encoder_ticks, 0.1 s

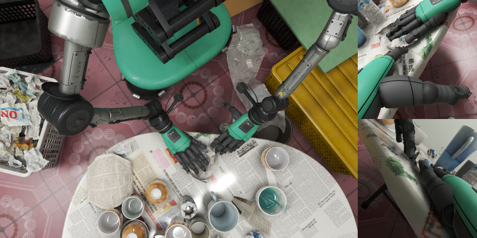R joints 66 51 -115 90 125 59 -39, 490 -234 346, 46 6 -89, 88 8 46, 29, tips 56 105 72, 26 145 95, 4 154 101, -20 143 99, -40 124 84. L joints 108 2 -140 70 -22 14 124, 506 -71 401, -20 3 -98, -27 96 8, 96, tips 83 -8 103, 26 -141 100, 3 -153 102, -17 -142 100, -37 -117 92. Torso joints 38. Camera 495 -291 1375, -12 9 -99, 58 81 0
2803,2633,741,3075,3470,2718,1606,29,56,105,72,26,145,95,4,154,101,-20,143,99,-40,124,84,3276,2073,451,2847,1798,2213,3456,96,83,-8,103,26,-141,100,3,-153,102,-17,-142,100,-37,-117,92,38

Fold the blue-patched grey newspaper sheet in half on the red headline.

2798,2622,741,3059,3478,2715,1597,29,56,104,75,28,143,97,4,153,102,-20,141,101,-38,121,87,3278,2062,443,2838,1799,2225,3464,96,83,-8,103,26,-141,99,4,-151,104,-18,-142,101,-37,-117,92,37
